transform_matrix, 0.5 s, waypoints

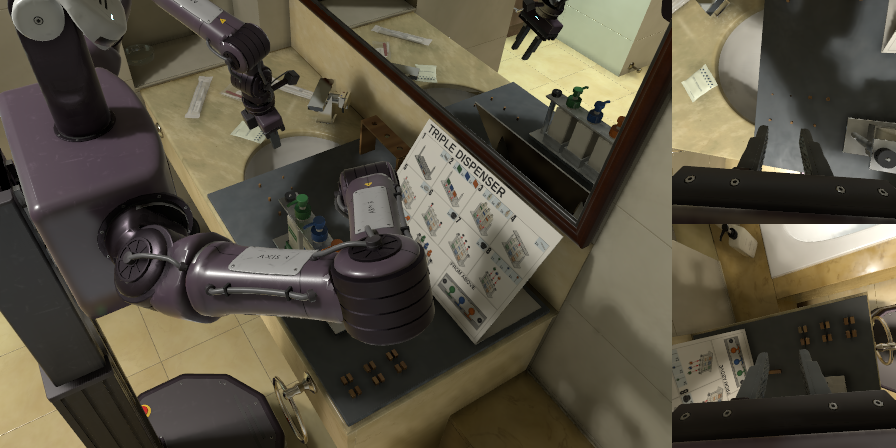R 440 -272 229, 23 -20 -95, -96 13 -26, 35. L 441 277 230, 23 20 -95, 1 -98 -20, 36. Base. Camera 31 -716 1080, 35 58 -73, 87 -50 1
right matrix: -0.174 -0.957 0.234 0.440 -0.972 0.128 -0.198 -0.272 0.160 -0.261 -0.952 0.229; gripper: 0.035
left matrix: 0.972 0.015 0.233 0.441 -0.032 -0.980 0.196 0.277 0.232 -0.198 -0.952 0.230; gripper: 0.036
base: 0.000 0.000 0.000

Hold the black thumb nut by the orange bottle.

done
